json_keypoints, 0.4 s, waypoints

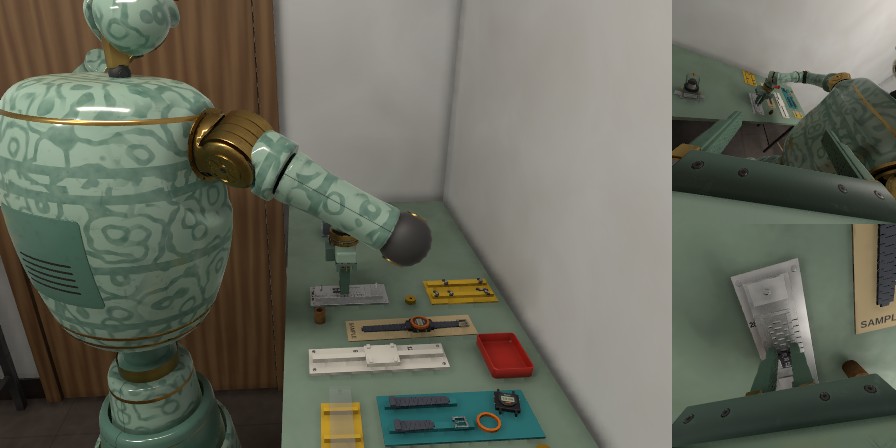R 339 -304 830, 0 1 -100, -88 -48 -1, 18. L 349 212 1220, -12 -95 -30, -92 -1 39, 110. Base. Camera -622 -736 1499, 82 38 -43, 43 -90 0
{"right": {"points": [339.1, -304.8, 950.1, 356.3, -294.7, 830.3, 322.6, -313.1, 830.0]}, "left": {"points": [363.9, 325.3, 1256.7, 289.5, 211.4, 1245.5, 409.4, 212.3, 1195.3]}, "base": [0.0, 0.0, 0.000]}

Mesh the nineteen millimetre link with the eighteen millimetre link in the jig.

{"right": {"points": [339.4, -304.8, 949.8, 363.2, -291.1, 829.9, 316.3, -316.7, 829.6]}, "left": {"points": [364.2, 325.1, 1256.6, 289.8, 211.3, 1245.4, 409.7, 212.1, 1195.1]}}
